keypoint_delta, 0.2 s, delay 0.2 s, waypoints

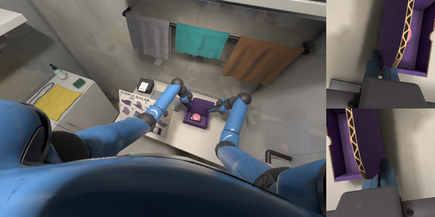R 342 754 393, -48 87 15, 30 0 95, 6. L 202 754 440, 52 84 -16, -31 1 -95, 6. Base. Camera 876, 0 88 47, 100 0 0

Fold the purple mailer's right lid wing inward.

R500500500502500507498500495 L500501500489499463513499537 B500500500
